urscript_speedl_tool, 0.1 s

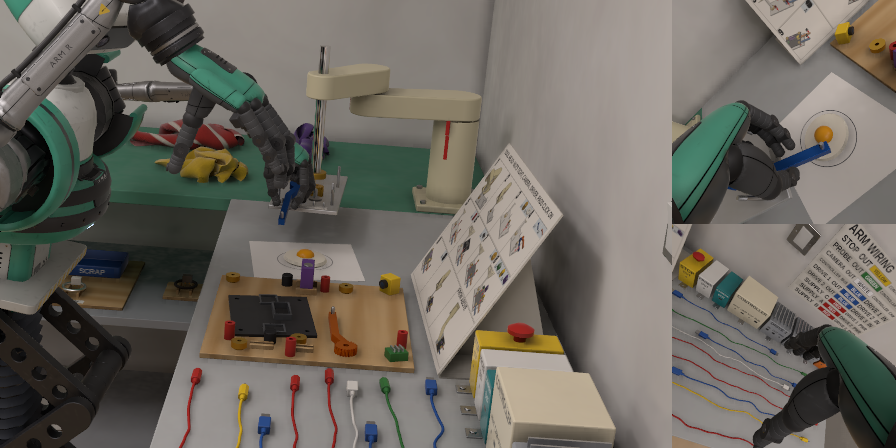R -92 324 1175, 0 100 0, 100 0 -7, 96, tips 15 -12 123, 21 106 124, 4 106 125, -13 107 122, -28 104 102. L -46 609 2014, 0 100 2, -100 0 7, 19, tips 14 -29 125, 23 -64 126, 6 -63 125, -10 -40 60, -21 -39 54. Base. Camera 713, 2 31 95, 100 -8 0

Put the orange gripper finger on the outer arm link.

speedl(in_tool([0.000, 0.000, 0.000, 0.00, 0.00, 0.00]), a=5) # right
rq_move(0) # right
set_thumb([0.000, 0.000, 0.000]) # right
set_index([0.000, 0.000, 0.000]) # right
set_middle([0.000, 0.000, 0.000]) # right
set_ring([0.000, 0.000, 0.000]) # right
set_little([0.000, 0.000, 0.000]) # right
speedl(in_tool([0.005, 0.007, -0.110, 0.00, 0.00, 0.00]), a=5) # left
rq_move(187) # left
set_thumb([0.000, 0.000, 0.000]) # left
set_index([0.000, 0.000, 0.000]) # left
set_middle([0.000, 0.000, 0.000]) # left
set_ring([0.000, 0.000, 0.000]) # left
set_little([0.000, 0.000, 0.000]) # left
set_base([0.000, 0.000, 0.00])
